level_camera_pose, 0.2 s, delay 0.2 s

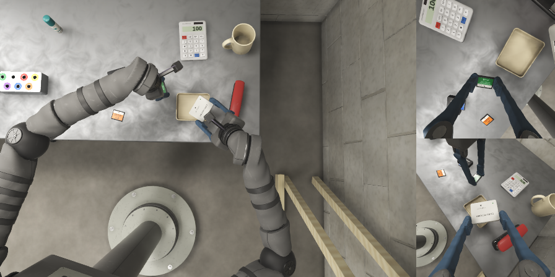R 1 970 163, -40 76 51, 53 -26 81, 68. L -156 1019 261, 8 99 14, 29 11 -95, 39. Camera 1102, 0 100 8, 100 0 0
R500742291460576551553474581068 L461755315508599514529511405039

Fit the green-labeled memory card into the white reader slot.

R500742291460576551553474581059 L465749312513598514582497443036
